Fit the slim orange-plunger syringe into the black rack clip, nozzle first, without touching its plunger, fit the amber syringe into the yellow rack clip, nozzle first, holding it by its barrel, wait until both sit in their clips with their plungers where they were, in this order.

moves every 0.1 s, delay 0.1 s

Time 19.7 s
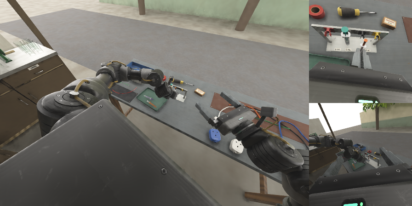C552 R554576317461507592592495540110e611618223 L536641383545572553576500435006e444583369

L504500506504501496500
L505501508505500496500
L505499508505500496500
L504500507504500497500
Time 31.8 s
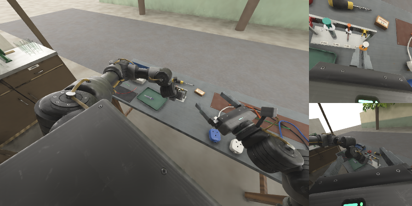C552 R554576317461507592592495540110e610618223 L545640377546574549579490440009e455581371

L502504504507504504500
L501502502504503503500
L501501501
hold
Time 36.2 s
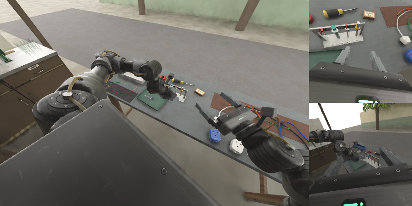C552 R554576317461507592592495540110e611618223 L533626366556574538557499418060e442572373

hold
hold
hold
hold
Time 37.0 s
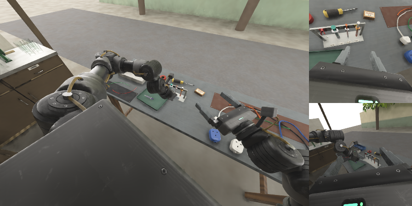C552 R554576317461507592592495540110e611618223 L533626366556574538557499418060e442572373

hold
hold
hold
hold
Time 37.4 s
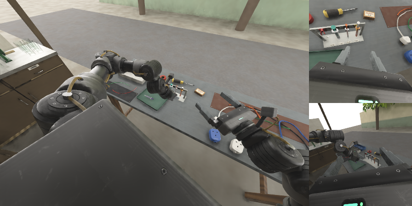C552 R554576317461507592592495540110e611618223 L533626366556574538557499418060e442572373

hold
hold
hold
hold
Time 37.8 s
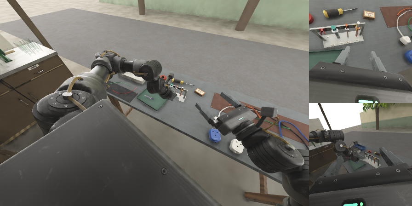C552 R554576317461507592592495540110e611618223 L533626366556574538557499418060e442572373

hold
hold
hold
hold
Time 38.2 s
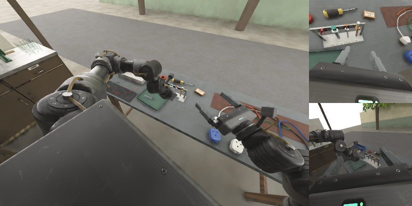C552 R554576317461507592592495540110e611618223 L533626366556574538557499418060e442572373

hold
hold
hold
hold
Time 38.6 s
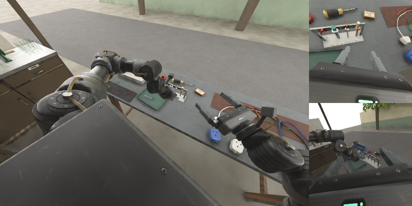C552 R554576317461507592592495540110e611618223 L533626366556574538557499418060e442572373

done
